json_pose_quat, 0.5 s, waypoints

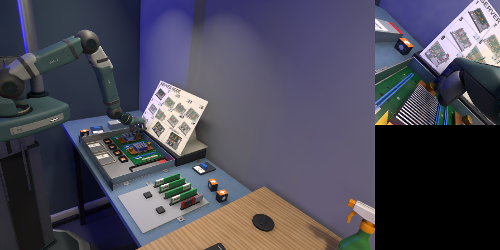R 217 565 890, 7 25 -96, 28 92 26, 0, tips 21 44 80, 17 50 125, 6 44 75. Base. Camera 1092 -445 1548, -45 80 -40, 85 52 9
{"arm": {"position": [0.217, 0.565, 0.890], "rotation": [0.018, 0.146, 0.980, 0.131], "gripper": 0.000, "thumb": [0.021, 0.044, 0.080], "index": [0.017, 0.050, 0.125], "middle": [0.006, 0.044, 0.075]}, "base": [0.000, 0.000, 0.000]}

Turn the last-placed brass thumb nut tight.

{"arm": {"position": [0.210, 0.573, 0.893], "rotation": [0.018, 0.139, 0.981, 0.131], "thumb": [0.021, 0.045, 0.080], "index": [0.017, 0.048, 0.125]}, "base": [-0.001, 0.000, 0.003]}
